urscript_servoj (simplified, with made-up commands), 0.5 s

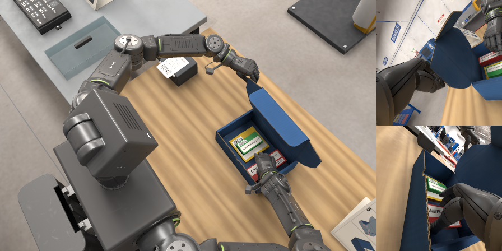R joints 76 38 -121 96 30 -9 46, 482 -61 844, 8 15 -98, 49 85 17, 71, tips 13 -9 104, 17 87 105, 4 62 105, -10 61 102, -23 62 92. L joints 60 47 -74 70 139 -37 -79, 621 182 966, 24 -41 -88, -44 76 -47, 0, tips 13 -38 104, 18 -46 105, 3 -42 105, -10 -42 103, -23 -44 91. Torso joints 802. Base. Camera 89 -294 2034, 21 39 -90, 84 -54 -4
right: servoj([1.3233, 0.6564, -2.1046, 1.6775, 0.5171, -0.1501, 0.8109])
right: rq_move(31)
right: set_thumb([0.013, -0.009, 0.104])
right: set_index([0.017, 0.087, 0.105])
right: set_middle([0.004, 0.062, 0.105])
right: set_ring([-0.010, 0.061, 0.102])
right: set_little([-0.023, 0.062, 0.092])
left: servoj([1.0437, 0.8189, -1.2945, 1.2244, 2.4317, -0.6494, -1.3790])
left: rq_move(255)
left: set_thumb([0.013, -0.038, 0.104])
left: set_index([0.018, -0.046, 0.105])
left: set_middle([0.003, -0.042, 0.105])
left: set_ring([-0.010, -0.042, 0.103])
left: set_little([-0.023, -0.044, 0.091])
set_torso([0.802])
set_base([0.000, 0.000, 0.0000])

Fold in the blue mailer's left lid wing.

right: servoj([1.2877, 0.6498, -2.0879, 1.6491, 0.5009, -0.1421, 0.8050])
right: rq_move(45)
right: set_middle([0.003, 0.053, 0.105])
right: set_ring([-0.010, 0.053, 0.102])
right: set_little([-0.023, 0.052, 0.092])
left: servoj([1.0434, 0.8184, -1.2940, 1.2233, 2.4321, -0.6504, -1.3798])
left: set_thumb([0.013, -0.041, 0.102])
left: set_index([0.017, -0.043, 0.104])
left: set_middle([0.004, -0.040, 0.105])
left: set_little([-0.023, -0.043, 0.091])
